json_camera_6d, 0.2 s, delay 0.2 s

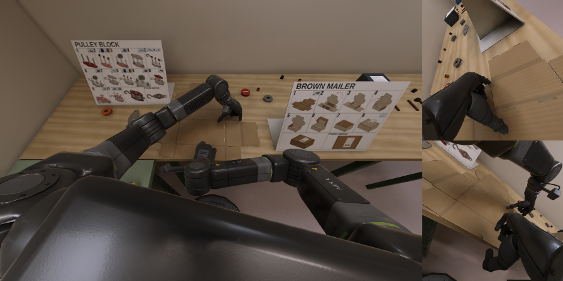R -36 79 593, 2 40 92, 10 -91 39, 29, tips 16 17 107, 16 78 108, 6 44 75, -10 40 66, -22 39 60. L 97 -106 726, -15 52 84, -97 9 -23, 73, tips 15 12 123, 15 -106 123, 6 -44 74, -10 -40 66, -21 -39 59. Base. Head 14 59. Camera 595, 0 -50 -86
{"right": {"position": [-0.036, 0.079, 0.593], "rotation": [-0.995, -0.087, 0.055, 0.102, -0.914, 0.393], "gripper": 0.029, "thumb": [0.016, 0.017, 0.107], "index": [0.016, 0.078, 0.108], "middle": [0.006, 0.044, 0.075], "ring": [-0.010, 0.040, 0.066], "little": [-0.022, 0.039, 0.060]}, "left": {"position": [0.097, -0.106, 0.726], "rotation": [0.198, 0.848, -0.492, -0.969, 0.093, -0.229], "gripper": 0.073, "thumb": [0.015, 0.012, 0.123], "index": [0.015, -0.106, 0.123], "middle": [0.006, -0.044, 0.074], "ring": [-0.010, -0.040, 0.066], "little": [-0.021, -0.039, 0.059]}, "base": [0.000, 0.000, 0.000], "head": [0.238, 1.038]}

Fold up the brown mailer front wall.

{"right": {"position": [-0.036, 0.079, 0.593], "rotation": [-0.995, -0.087, 0.055, 0.102, -0.914, 0.393], "gripper": 0.029, "thumb": [0.016, 0.017, 0.107], "index": [0.015, 0.078, 0.108], "middle": [0.006, 0.044, 0.075], "ring": [-0.010, 0.040, 0.067], "little": [-0.022, 0.039, 0.060]}, "left": {"position": [0.083, -0.081, 0.713], "rotation": [0.197, 0.847, -0.494, -0.969, 0.090, -0.232], "gripper": 0.072, "thumb": [0.015, 0.012, 0.123], "index": [0.015, -0.105, 0.124], "middle": [0.006, -0.044, 0.074], "ring": [-0.010, -0.040, 0.066], "little": [-0.021, -0.039, 0.060]}, "base": [0.000, 0.000, 0.000], "head": [0.238, 1.036]}
